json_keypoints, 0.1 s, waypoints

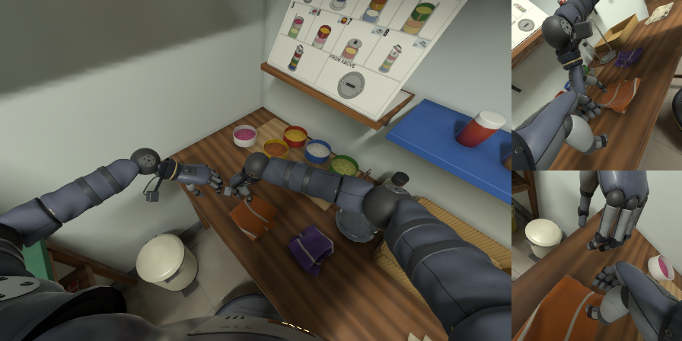R 484 106 64, -15 -20 -97, 57 79 -25, 38, tips 15 20 124, 21 73 125, 4 73 125, -12 74 122, -28 76 109. L 458 219 113, 6 -17 -98, -29 94 -18, 40, tips 15 -20 125, 21 -75 125, 4 -75 125, -13 -75 122, -28 -77 109. Base. Head 8 52. Camera 125 11 697, 61 9 -79, 14 -99 0
{"right": {"points": [502.0, 129.6, 179.9, 467.9, 82.6, 70.9, 500.9, 128.5, 56.4], "thumb": [14.7, 19.9, 124.4], "index": [21.2, 73.3, 125.3], "middle": [3.7, 73.2, 125.4], "ring": [-12.1, 73.6, 121.7], "little": [-27.6, 76.3, 108.8]}, "left": {"points": [451.3, 239.2, 230.7, 449.3, 247.1, 107.3, 466.7, 190.6, 118.0], "thumb": [14.6, -19.6, 124.6], "index": [21.4, -74.6, 125.2], "middle": [4.2, -74.8, 124.9], "ring": [-12.8, -75.0, 121.8], "little": [-28.0, -77.0, 108.9]}, "base": [0.0, 0.0, 0.000], "head": [0.140, 0.908]}

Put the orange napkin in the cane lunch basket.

{"right": {"points": [503.0, 134.6, 146.6, 468.7, 86.9, 38.0, 501.9, 132.7, 23.1], "thumb": [14.6, 20.0, 124.4], "index": [21.2, 73.1, 125.3], "ring": [-12.0, 73.5, 121.7], "little": [-27.5, 76.1, 108.8]}, "left": {"points": [451.4, 239.3, 230.6, 449.6, 246.9, 107.3, 466.8, 191.1, 117.8], "thumb": [14.7, -19.9, 124.6], "index": [21.3, -74.6, 125.2], "middle": [4.3, -74.9, 124.9], "ring": [-12.7, -75.1, 121.8], "little": [-27.9, -77.2, 108.9]}, "base": [0.2, 0.0, 0.001], "head": [0.142, 0.908]}
